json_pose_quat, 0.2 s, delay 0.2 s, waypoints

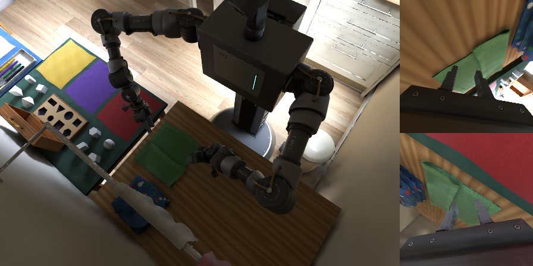R 440 -291 849, 25 52 -82, -71 -48 -52, 40. L 442 -14 850, 24 -53 -82, 69 -49 52, 40. Base. Camera 618 267 1949, -25 -28 -93, -60 79 -8
{"right": {"position": [0.440, -0.291, 0.849], "rotation": [0.302, -0.860, 0.411, 0.001], "gripper": 0.040}, "left": {"position": [0.442, -0.014, 0.850], "rotation": [0.304, 0.864, 0.401, -0.003], "gripper": 0.040}, "base": [0.000, 0.000, 0.000]}

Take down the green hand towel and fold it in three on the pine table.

{"right": {"position": [0.415, -0.279, 0.841], "rotation": [0.218, -0.829, 0.514, -0.003]}, "left": {"position": [0.417, -0.026, 0.842], "rotation": [0.218, 0.834, 0.507, 0.004]}, "base": [0.000, 0.000, -0.001]}
